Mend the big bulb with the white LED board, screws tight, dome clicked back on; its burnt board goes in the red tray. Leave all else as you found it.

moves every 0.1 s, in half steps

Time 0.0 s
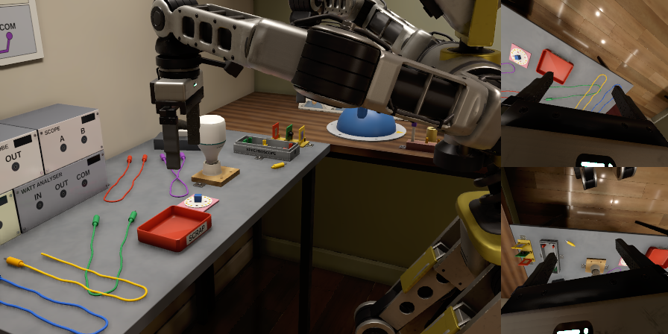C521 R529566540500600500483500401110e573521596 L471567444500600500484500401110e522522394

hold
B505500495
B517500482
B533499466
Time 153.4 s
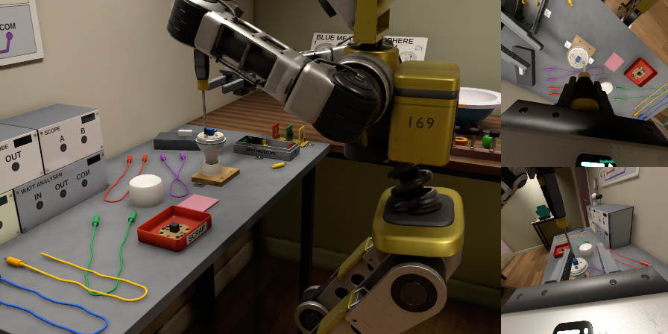C521 R476567571439509421421498561046e581554620 L471554544501600499500499400032e475515474

L500498500500388500500
L500498500500388500500e508478494
L500500500500388500500
L500500500500388500500
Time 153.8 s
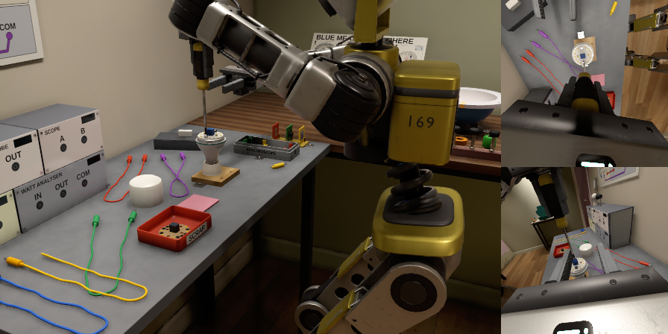C521 R476567571439509421421498561046e581553620 L471554544501600500574499433032e477511473

L498500501500388500500
L500498500500388500500
L500498500501388502500
L499498498498388501500e517478499
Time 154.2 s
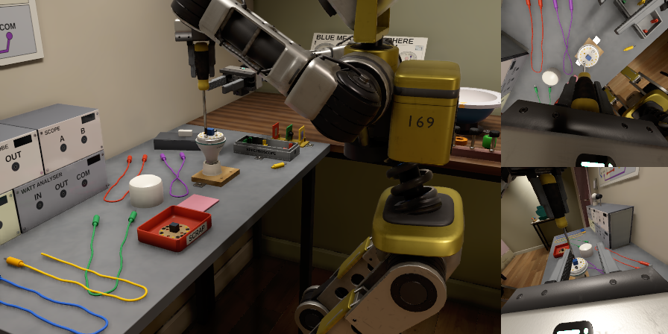C521 R476567571439509421421498561046e581553620 L471554544500600501600500510032e479508472

L500498500500388500500
L500500500500388500500
L500500500500390500500
L500498500498390501500
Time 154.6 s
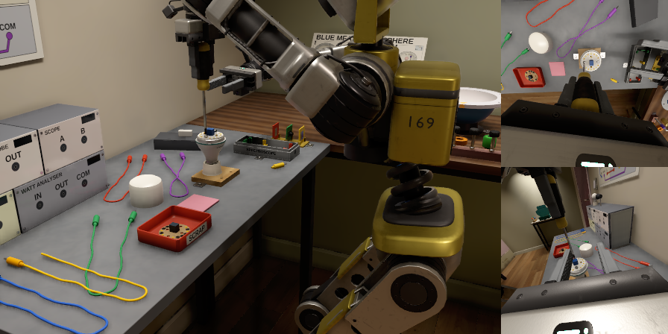C521 R476567571439509421421498561046e581554620 L471554543500600501560499580032e482504472

L500498500498388501500
L500500500500388500500e522476505
L500500500500388500500
L500500500500394500500
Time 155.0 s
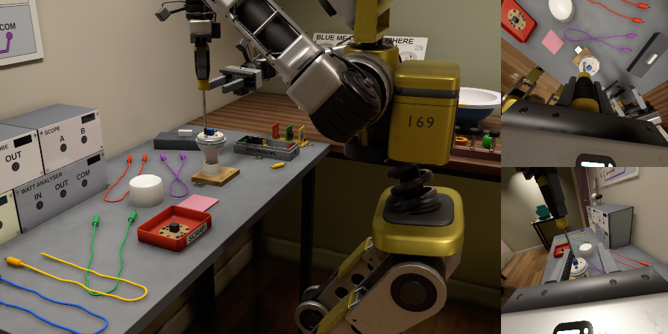C521 R476567571439509421421498561046e581553620 L471554543499600500481500598032e487499473

L500506500500428500500
L499512498
L500510500500534500500
L500504500500584500500
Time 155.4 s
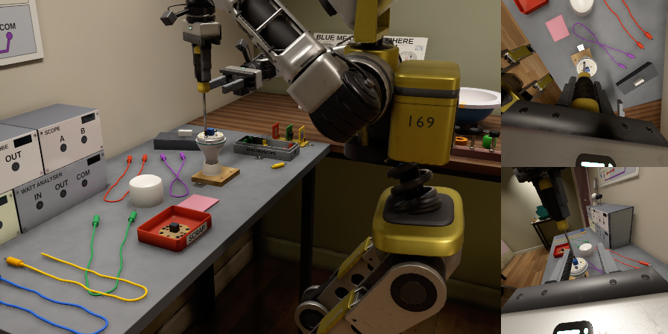C521 R476567571439509421421498561046e581553620 L471555544499600500460500592032e487499473

L500502500500608500500
L500502500500612500500
L500502500500612500500
L500502500500612500500e486518498
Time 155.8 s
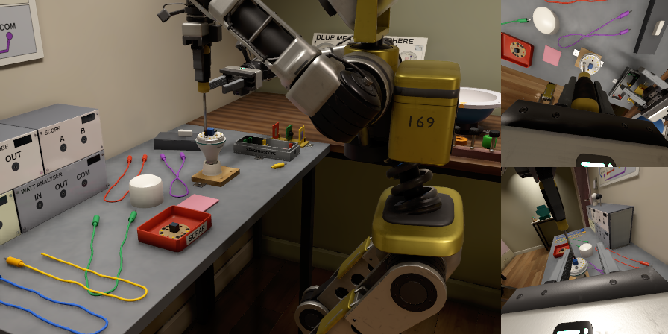C521 R476567571439509421421498561046e581553620 L471555544499600501539500592032e482503472

L500502500500612500500
L500502500500612500500
L500502500499610498500
L500502500499602498500
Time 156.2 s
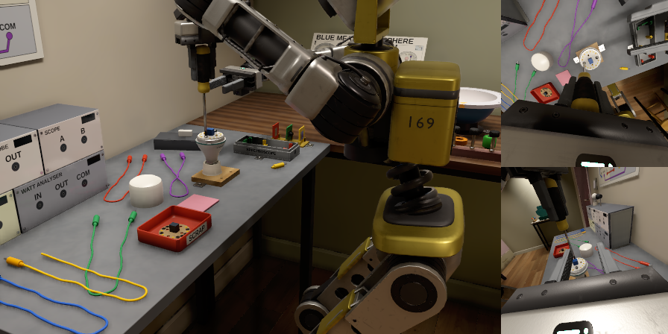C521 R476567571439509421421498561046e581554620 L471555544500600501594500533032e479507472

L500502500500566500500
hold
hold
hold
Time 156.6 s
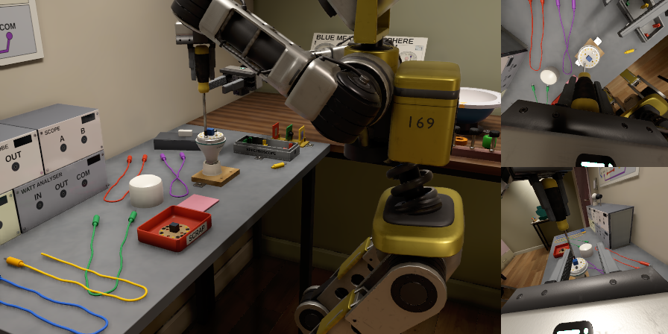C521 R476567571439509421421498561046e581554620 L471555544500600501600500505032e478509472

L500494500500484500500
L500488500500464500500
L500488500500438500500e514480502
L500494500500416500500
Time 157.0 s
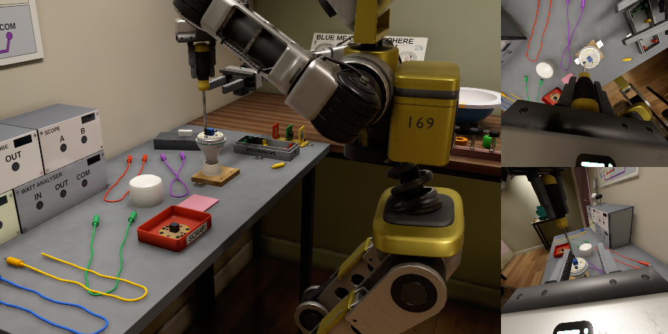C521 R476567571439509421421498561046e581554620 L471554544500600501595500530032e480507472

L500498500500404500500
L500500500500404500500
L499498498498404501500
L499498498498404501500
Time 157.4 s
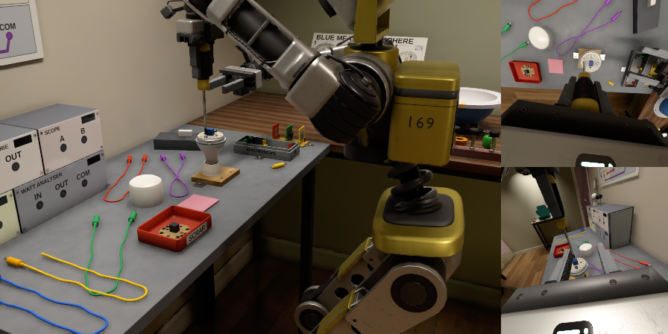C521 R476567571439509421421498561046e581554620 L471554544500600500552500585032e483503472

L500500500500404500500
L500500500500408500500e517482503
L500506500500436500500
L500512500
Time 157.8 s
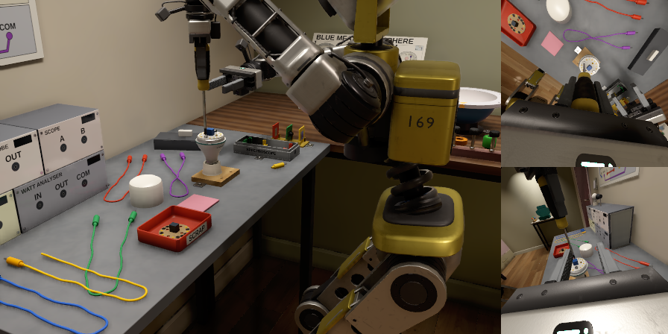C521 R476567571439509421421498561046e581553620 L471554544499600500493500600032e486500473

L500510500500534500500
L500504500500582500500
L500502500500604500500
L500502500500606500500
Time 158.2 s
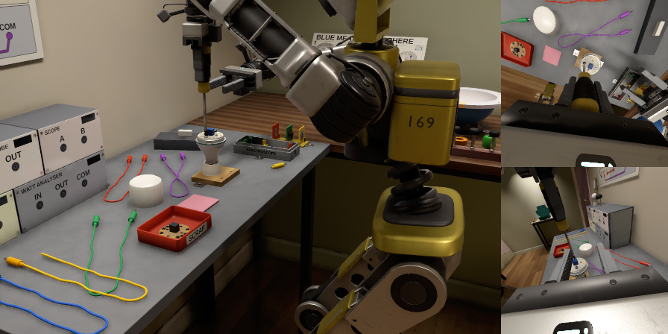C521 R476567571439509421421498561046e581554620 L471556544499600500538500592032e483503472

L500502500500608500500
L500502500500608500500e487516500
L500502500500606500500
L500502500500606500500
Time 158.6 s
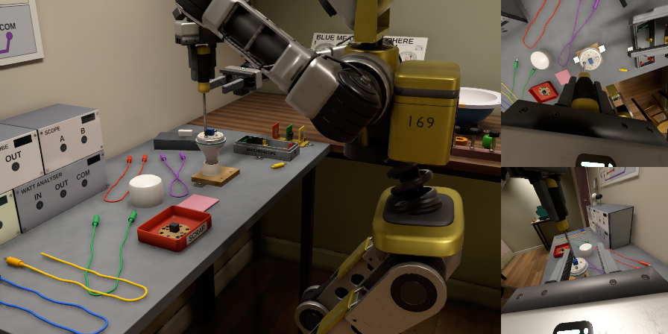C521 R476567571439509421421498561046e581553620 L471556544500600501593500537032e480507472

L500502500499608498500
L500502500499600498500
L500502500500564500500
hold
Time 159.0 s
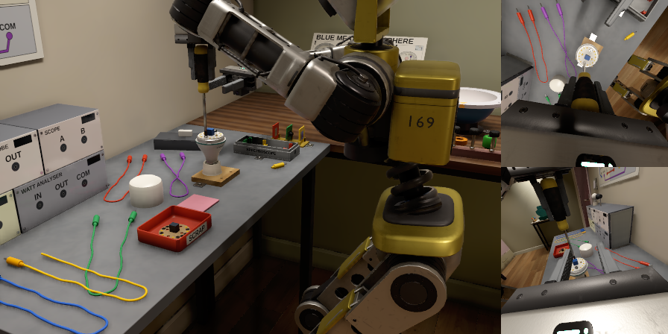C521 R476567571439509421421498561046e581554620 L471556544500600501596500472032e477510472

L499502498500506500500
hold
L500502500
L500502500500508500500
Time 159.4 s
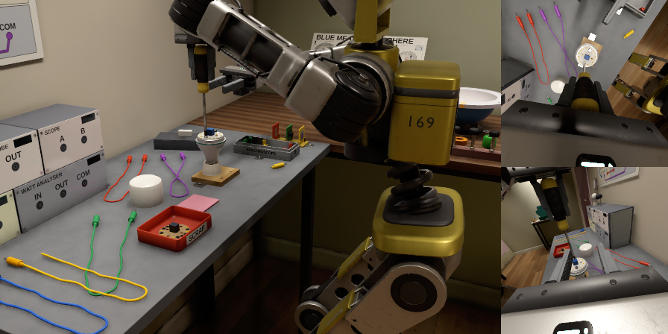C521 R476567571439509421421498561046e581554620 L471556544501600501596500470032e477511472

L500502500500544500500
L500502500500582500500
L500502500500600500500e495512504
L500502500500598500500
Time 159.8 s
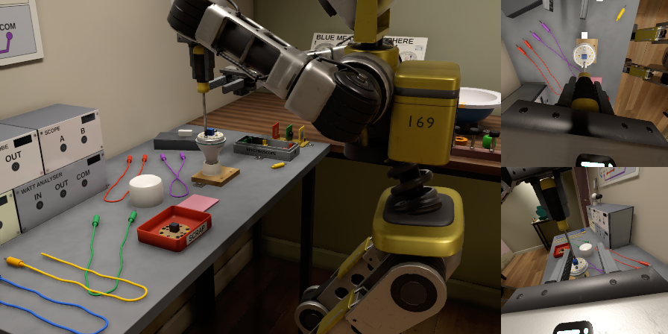C521 R476567571439509421421498561046e581554620 L471556544501600501571500429032e476513472

L502502499500564500500
L500502500500528500500
hold
hold
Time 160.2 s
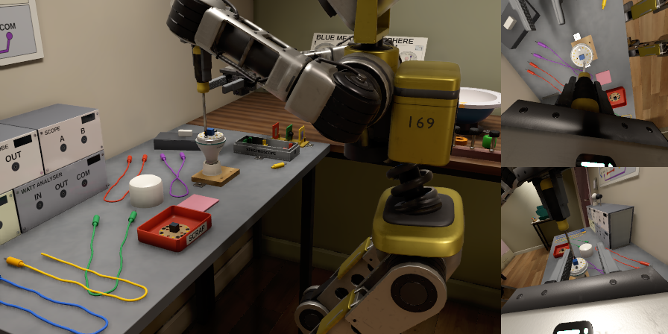C521 R476567571439509421421498561046e581554620 L471556544501600501549500413032e476514473

L502496499498498501500
L502486499498492501500
L501474502500492500500
L503468507500492500500
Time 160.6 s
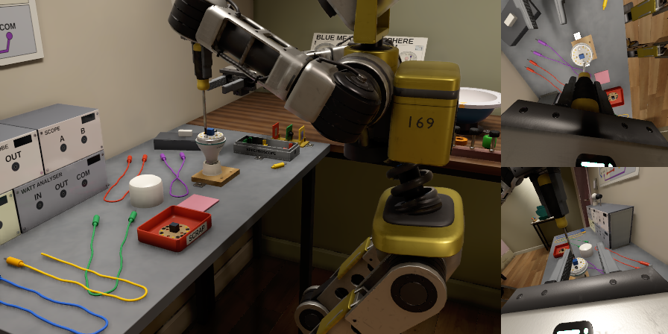C521 R476567571439509421421498561046e581554620 L471553544501600500552500415032e477512473

L512472525500488500500
L522482543500486500500
L524490546500488500500
L517496536501486502500
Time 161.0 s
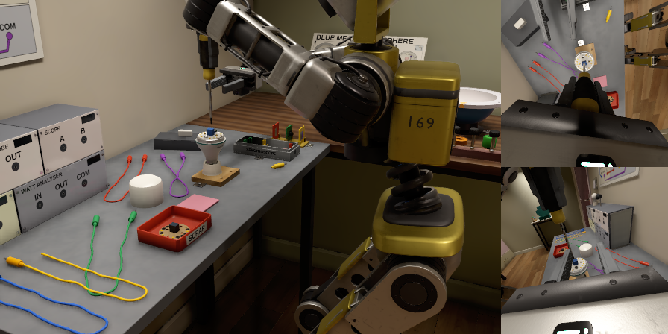C521 R476567571439509421421498561046e581554620 L475549551501600500560499420032e483511482

L508498518501452502500
L503498505500416500500
L500498500500398500500
L498500501500394500500
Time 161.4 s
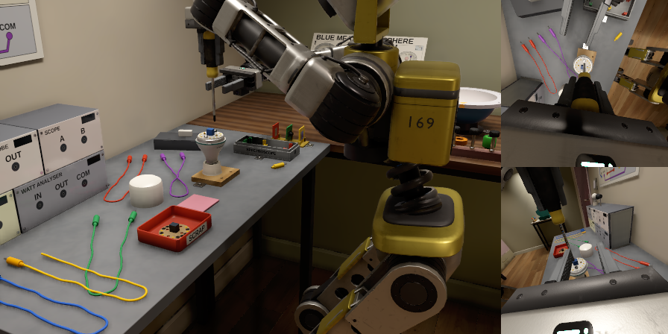C521 R476567571439509421421498561046e581554620 L476549554501600500592500461032e485510484

L498500501500394500500e509482496
L500498500500394500500
L500498500501394502500
L499500498500394500500
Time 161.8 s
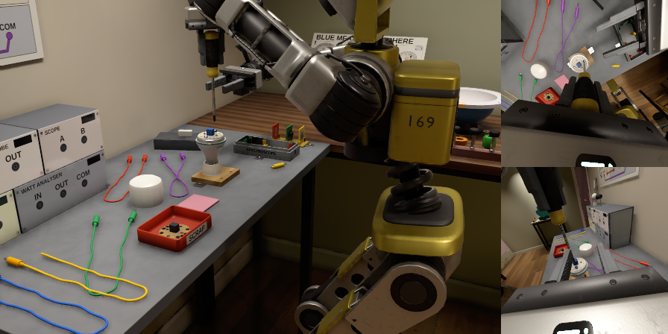C521 R476567571439509421421498561046e581553620 L476549554500600501593500538032e487507483

L499500498500394500500
L499498498500394500500
L500498500500394500500
L500500500500394500500
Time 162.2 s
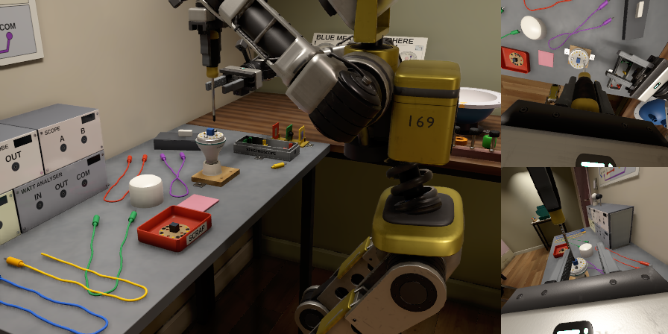C521 R476567571439509421421498561046e581553620 L476549554500600501538499593032e489505483

L500500500498394501500
L502498499498394501500
L500498500500394500500e519486502
L499498498500394500500
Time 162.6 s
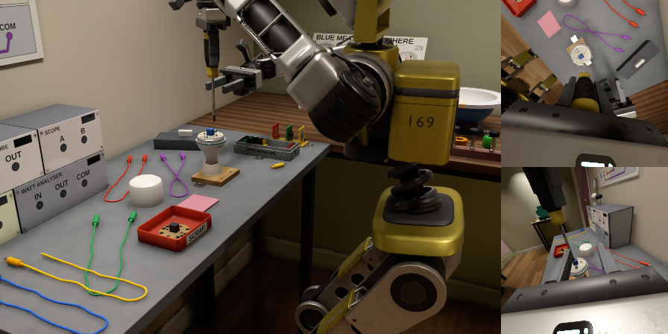C521 R476567571439509421421498561046e581553620 L476549554499600500461500592032e492502484

L499498498500394500500
L500500500500402500500
L500500500500438500500
L500498500500476500500
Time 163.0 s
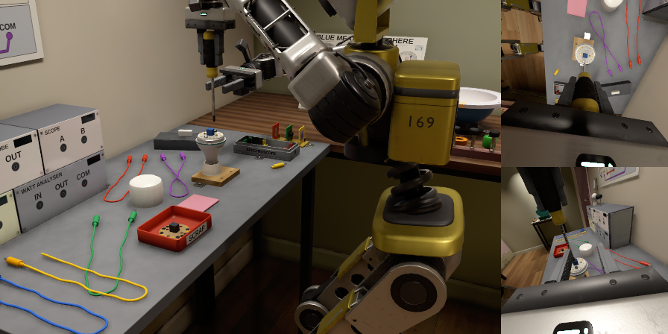C521 R476567571439509421421498561046e581553620 L476549553500600499413500549032e494500484

L500498500
hold
hold
L501516502500498500500
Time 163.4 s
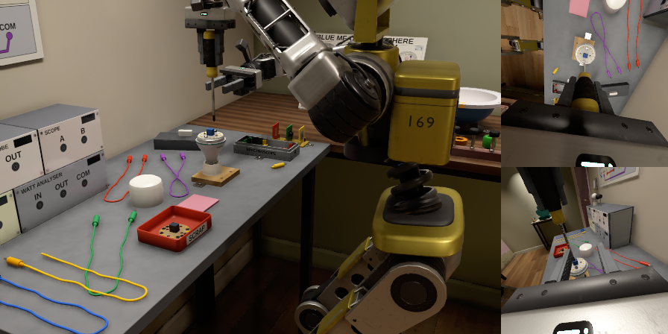C521 R476567571439509421421498561046e581553620 L476549553500600499412500547032e495500484

L501532502500496500500
L500532500500492500500
L500522500500496500500
L502512499500536500500
